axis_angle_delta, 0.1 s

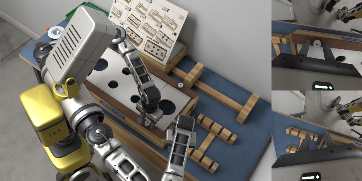R 326 -345 1031, 0 0 -100, -78 63 0, 45. L 317 -154 985, 0 0 -100, -25 97 0, 45. Base. Camera -150 -693 2208, 34 47 -81, 84 -55 3

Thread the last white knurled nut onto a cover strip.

right position: -0.1 3.3 -0.2; rotation: 0.00 0.00 1.00 9.0
left position: 0.0 1.4 2.0; rotation: 0.00 0.00 1.00 2.5
base: 0.0 0.0 0.0
